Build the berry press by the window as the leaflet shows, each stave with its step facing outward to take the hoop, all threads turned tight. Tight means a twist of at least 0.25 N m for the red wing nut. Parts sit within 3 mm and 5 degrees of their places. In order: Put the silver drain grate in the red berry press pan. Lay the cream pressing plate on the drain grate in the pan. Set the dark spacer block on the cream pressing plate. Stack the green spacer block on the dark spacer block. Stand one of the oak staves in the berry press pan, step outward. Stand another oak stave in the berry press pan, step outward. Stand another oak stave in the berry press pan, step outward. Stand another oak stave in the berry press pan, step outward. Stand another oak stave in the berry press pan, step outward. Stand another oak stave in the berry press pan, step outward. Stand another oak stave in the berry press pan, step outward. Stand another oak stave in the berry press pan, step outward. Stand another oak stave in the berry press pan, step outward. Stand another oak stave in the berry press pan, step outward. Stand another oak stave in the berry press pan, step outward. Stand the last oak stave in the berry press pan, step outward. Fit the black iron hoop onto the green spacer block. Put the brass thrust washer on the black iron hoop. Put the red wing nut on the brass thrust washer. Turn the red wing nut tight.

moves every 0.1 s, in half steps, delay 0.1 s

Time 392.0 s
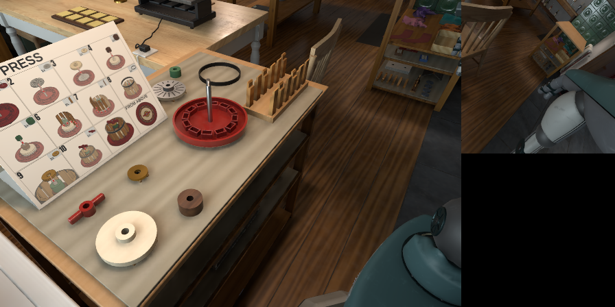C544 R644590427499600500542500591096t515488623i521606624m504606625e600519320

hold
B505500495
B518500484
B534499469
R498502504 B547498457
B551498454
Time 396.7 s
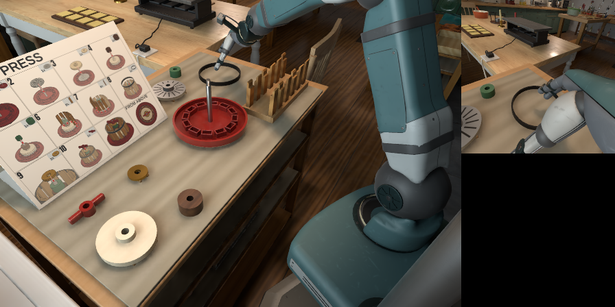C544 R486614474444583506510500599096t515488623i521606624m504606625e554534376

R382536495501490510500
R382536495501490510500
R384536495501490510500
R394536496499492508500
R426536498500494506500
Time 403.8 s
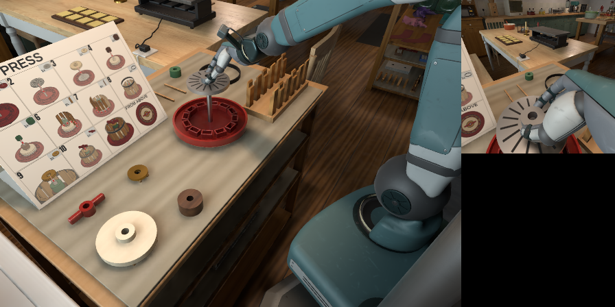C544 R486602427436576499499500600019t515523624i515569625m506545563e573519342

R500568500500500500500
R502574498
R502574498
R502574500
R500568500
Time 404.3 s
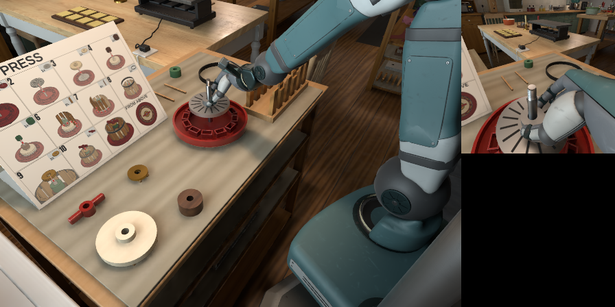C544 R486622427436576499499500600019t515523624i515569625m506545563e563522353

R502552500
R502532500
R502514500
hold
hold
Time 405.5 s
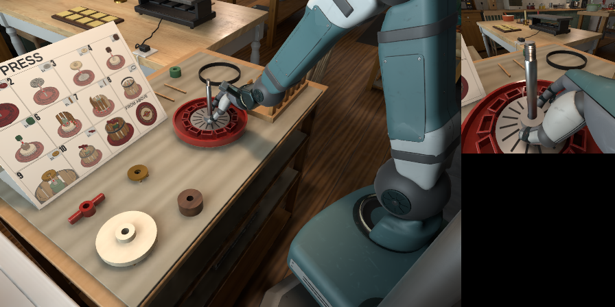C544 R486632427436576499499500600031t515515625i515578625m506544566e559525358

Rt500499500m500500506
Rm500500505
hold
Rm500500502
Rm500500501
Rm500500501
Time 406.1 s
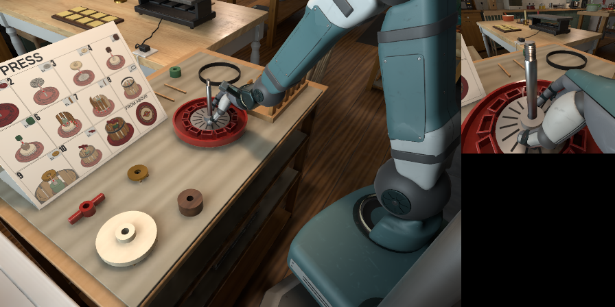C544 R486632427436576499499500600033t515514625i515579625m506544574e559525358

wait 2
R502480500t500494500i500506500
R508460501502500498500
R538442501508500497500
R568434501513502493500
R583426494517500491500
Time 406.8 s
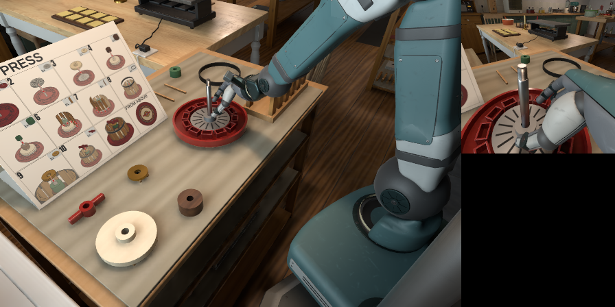C544 R492624427437578502499496600041t515509625i515585625m506544574e564522353

R578428480519498489500
R540444447513490491500
R496462415506482496500
R461482401500476500500
R443496399496474504500
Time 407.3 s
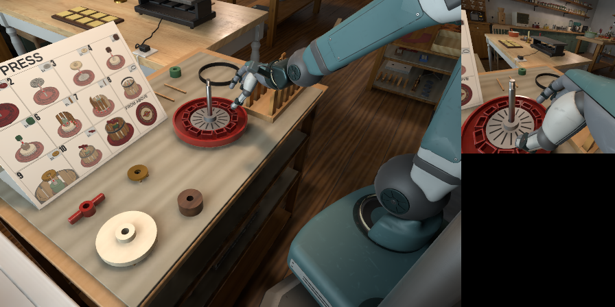C544 R502609415441580506490485598041t515508625i515585625m506544574e582518332

R431502399492474503500
R427502398490474505500
R427502398490474505500
R430504396490474505500
R428504396490474503500
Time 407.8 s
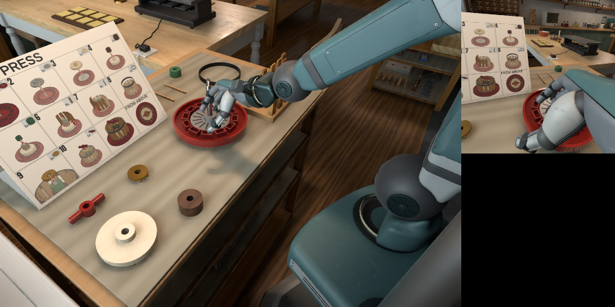C544 R486609389439578488469490595041t515508625i515585625m506544574e586519330

R428504394490474503500
R430508394490476505500
R430514392490476505500
R432520395489478507500
R434526393489478507500
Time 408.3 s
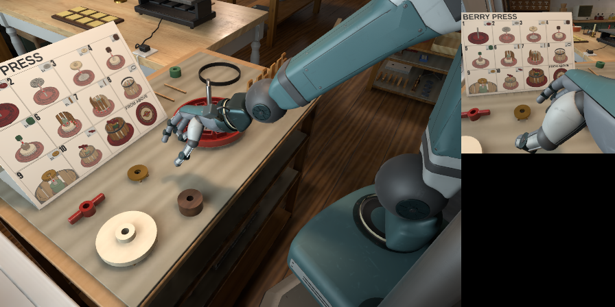C544 R468611363441574469449496586041t515508625i515585625m506544574e581518334

R438534393487480509500
R442542395487482511500
R445548400487484513500
R451548406487486513500
R465544431489490509500
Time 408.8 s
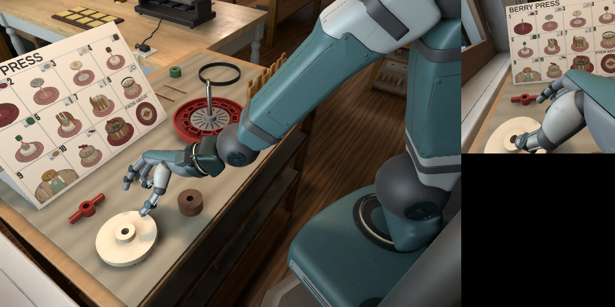C544 R452622335441564451436499577041t515508625i515585625m506544574e558521336

R481538460
R493524483498498502500
hold
hold
hold
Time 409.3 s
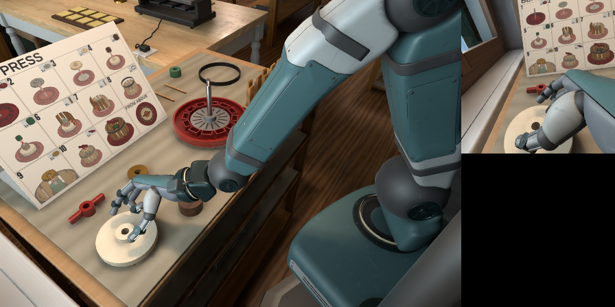C544 R450627330441562448434500575041t515508625i515585625m506544574e550524335

R498516500t500505500i500495500
R498532500
R498536500
R500530500t500507499i500492499m500500499
R502518500t500501500i500499500m499500500
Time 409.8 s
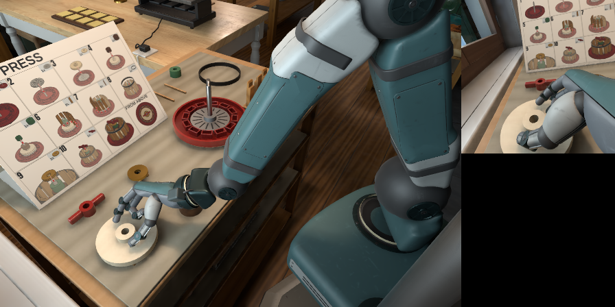C544 R449633330441562448434500575034t515513625i515580625m506544574e545526336

Rt500506499i501493499m500500499
Rt500498500i500504501m500500501
hold
Rt500504500i500496500
Rt500505500i500495500
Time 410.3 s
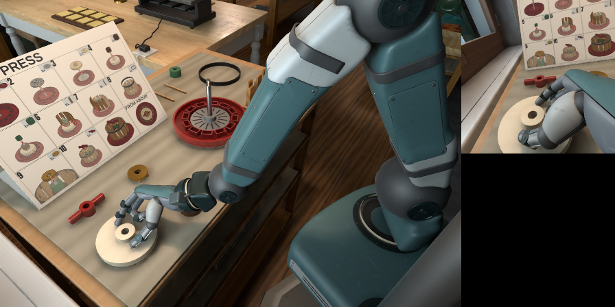C544 R450634330441562448434500575032t515515624i515579626m506544574e543527336

R500500500i500494500
Rt500504500i500495500
Rt500504500i500495500
Ri500494500
Rt500504500i500499500
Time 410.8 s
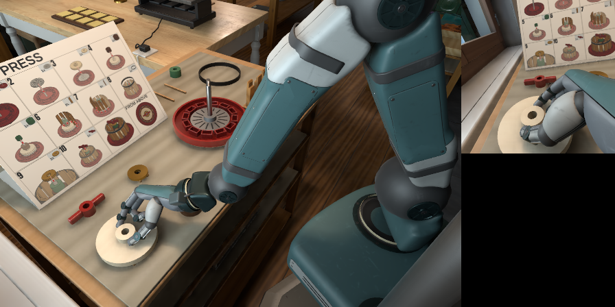C544 R450634330441562448434500575020t515522624i515570626m506543575e543527336

Rt500502499i500497499m500500499
Rt500506499i500493498m500500497
Rt500510498i501489497
Rm500500497
Rt501510498m500500497
Rm500500497
Rm500500497
Rm500500497
R500496500
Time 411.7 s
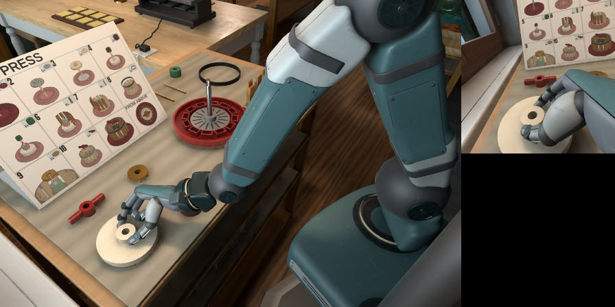C544 R450634330441562448434500575018t515523624i515569625m506544568e543527336

R500482500m500500497
R502462504
R506436525500506500500m500500497
R513416545500510500500
R518408559500514500500
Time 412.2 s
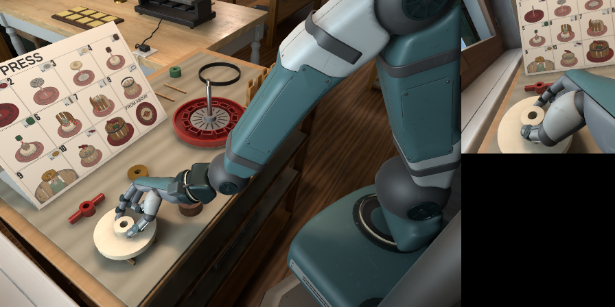C544 R450625334440562450436500577018t515523624i515569625m506544564e555522336

R517406565500516500500m500501499
R517406569500516500500
R517408569500516500500
R520414576500518500500
R524422582500520500500
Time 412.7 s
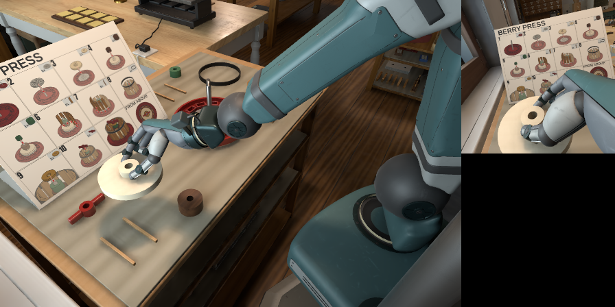C544 R454603349434562457446500584019t515523624i515569625m506545563e574519335

R529438592502522500500
R535454601502524500500
R538474605502526500500
R542488609502526500500
R544500612502528500500
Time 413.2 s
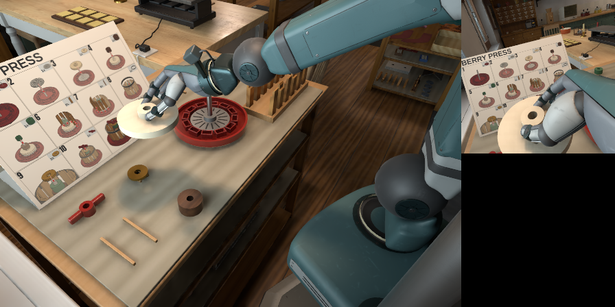C544 R462588373427562471464500593019t515523624i515569625m506545563e586519332

R546504612502528500500
R548506612500528498500
R550510610500528498500
R554514608500526500500
R556516606502526500500
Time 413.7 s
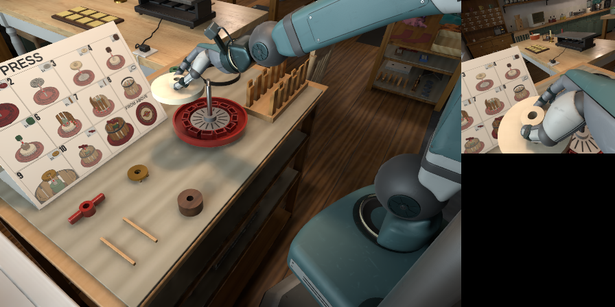C544 R474589404422562491489500599019t515523624i515569625m506545563e582518332

R556518604500526500500
R553522596500524502500
R539526567500518502500
R523528538
R511520517
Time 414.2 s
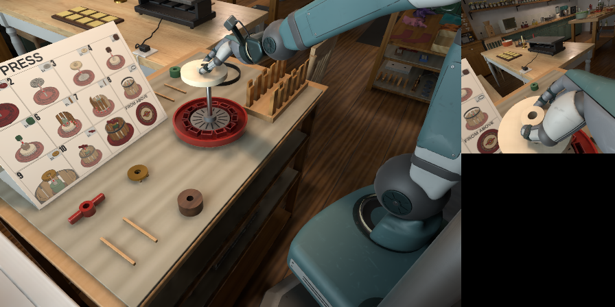C544 R485593425421561505507500600019t515523624i515569625m506545563e578518337

hold
R504502502500500500500
hold
hold
R500500500500500500500
R500504502
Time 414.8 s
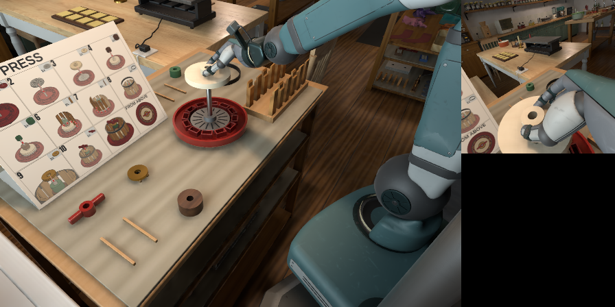C544 R487595427421562507509500600019t515523624i515569625m506545563e576518338

R500512502
R500520502
R500524500
R500532500
R500544500
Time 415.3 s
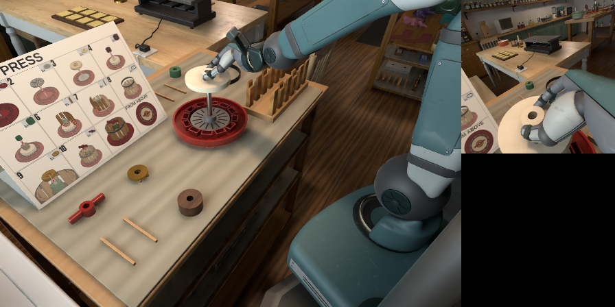C544 R486599427422562507509500600019t515523624i515569625m506545563e575519340

R500558500
R500570500
R500576500
R502578500
R502568500
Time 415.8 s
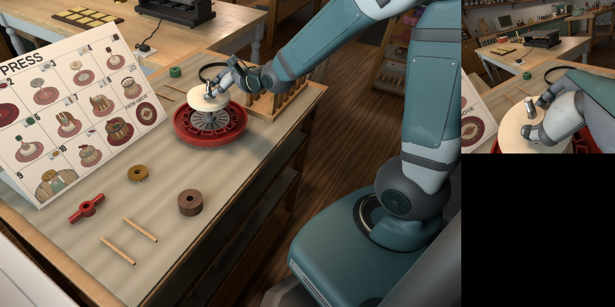C544 R486617427421562507509500600019t515523624i515569625m506545563e564522352

R500548502
R500526500
hold
hold
hold
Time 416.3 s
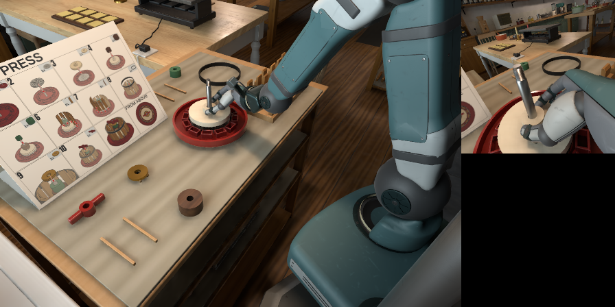C544 R486626427421561507509500600019t515523624i515569625m506545563e560524357

Rt500507499i501493499
Rt500503500i500498500
Rt500499500i500501500
Rt500497500i500503500
Rt500495500i500505500
Rt500490500i500510500m500499505
Rt499490500i500509500m500498507
Rt499493500i500508500m500499509
Rt499498500i500503500
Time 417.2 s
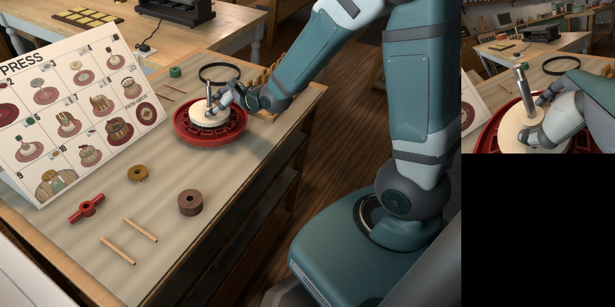C544 R486626427421562507509500600032t516514624i515579625m506543567e560524357

Ri500499500m500501504
Ri500499500
Ri500499500
Rm500500501
Rt499501500
hold
R502498500t499497500i500504500
R502484500t499496500
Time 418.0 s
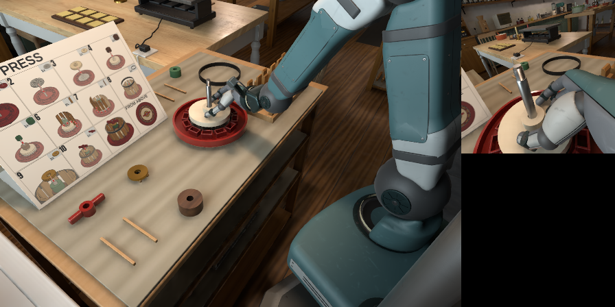C544 R486626427421562507509500600036t515512624i515581625m506544574e560524357

R504462500502498496500t500496500i500503500
R516432501511492485500t500499500
R530408500518486473500
R538394497525480464500
R537396487525476460500
